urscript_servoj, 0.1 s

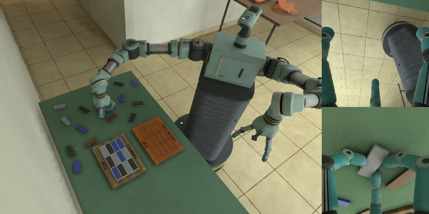R joints 80 77 -90 68 -117 95 65, 421 -638 802, 0 0 -100, 21 98 0, 32, tips 0 -26 132, 19 13 131, -19 12 131. L joints 117 24 -98 79 -108 121 -77, 533 129 1077, 0 0 -100, 0 -100 0, 142, tips 0 82 147, 71 -41 147, -71 -41 147. Torso joints 285. Base. Camera 1123 -160 1830, -64 -13 -76, -29 95 8
servoj([1.3904, 1.3403, -1.5688, 1.1871, -2.0428, 1.6640, 1.1259]) # right
rq_move(198) # right
set_thumb([0.000, -0.026, 0.132]) # right
set_index([0.019, 0.013, 0.131]) # right
set_middle([-0.019, 0.012, 0.131]) # right
servoj([2.0491, 0.4234, -1.7120, 1.3845, -1.8790, 2.1113, -1.3355]) # left
rq_move(0) # left
set_thumb([0.000, 0.082, 0.147]) # left
set_index([0.071, -0.041, 0.147]) # left
set_middle([-0.071, -0.041, 0.147]) # left
set_torso([0.285])
set_base([0.000, 0.000, 0.0000])

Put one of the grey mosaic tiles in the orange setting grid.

servoj([1.4217, 1.3463, -1.5681, 1.2016, -2.0668, 1.7067, 1.1083]) # right
rq_move(226) # right
set_thumb([0.000, -0.023, 0.131]) # right
set_index([0.018, 0.010, 0.130]) # right
set_middle([-0.018, 0.011, 0.130]) # right
set_base([0.000, 0.000, 0.0003])
